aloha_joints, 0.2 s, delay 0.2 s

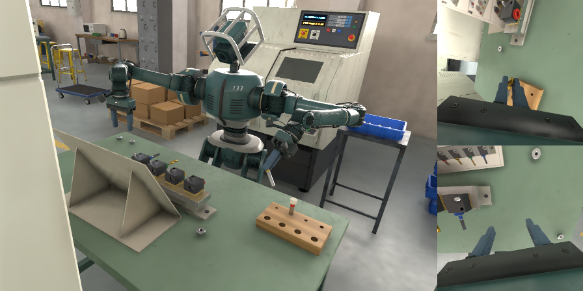R joints 116 61 -104 103 -77 96 41, 439 -313 182, 0 -1 -100, 0 -100 1, 66. L joints 88 89 -81 124 -94 51 -66, 462 311 171, 63 -33 -70, -71 12 -69, 11. Torso joints 362. Base. Camera 1327 496 631, -84 -36 -41, -41 91 6
[1.530, 1.547, -1.419, 2.171, -1.640, 0.883, -1.158, 0.10, 2.017, 1.071, -1.810, 1.798, -1.337, 1.681, 0.716, 0.60, 0.362, 0.000, 0.000, 0.000]

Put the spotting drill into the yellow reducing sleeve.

[1.656, 1.203, -1.590, 2.368, -2.042, 1.109, -1.187, 0.00, 2.004, 1.074, -1.796, 1.800, -1.342, 1.685, 0.717, 0.60, 0.363, 0.000, 0.000, 0.000]
